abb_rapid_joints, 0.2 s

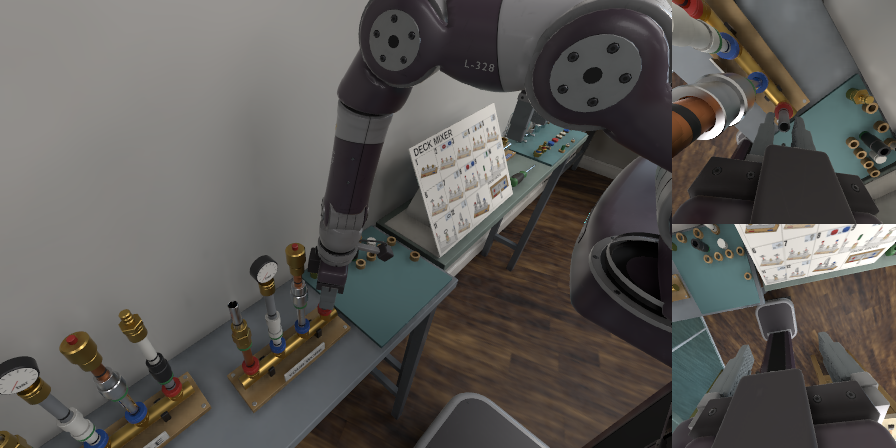R joints -13 -1 24 122 0 35 13, 327 -125 383, 0 0 -100, 0 -100 0, 94. L joints 13 60 18 93 -52 4 79, 449 289 109, 9 8 -99, 64 -77 0, 27. Torso joints 942. Base. Camera 124 585 677, 54 -53 -65, -69 -72 1
T_ROB_R: MoveAbsJ [-13.5,-1.5,23.8,122.4,0.0,35.3,13.5], vmax, fine, tool0;
T_ROB_R: g_MoveTo 94.0;
T_ROB_L: MoveAbsJ [12.7,60.1,18.0,93.2,-52.2,4.1,79.3], vmax, fine, tool0;
T_ROB_L: g_MoveTo 27.0;
Set_torso [942.1];
Set_base [0.0,0.0,0.0];

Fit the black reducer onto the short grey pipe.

T_ROB_R: MoveAbsJ [-13.5,-1.5,23.8,122.5,0.0,35.3,13.5], vmax, fine, tool0;
T_ROB_L: MoveAbsJ [12.6,59.4,13.3,98.3,-49.4,4.2,76.6], vmax, fine, tool0;
Set_base [0.1,0.0,0.0];
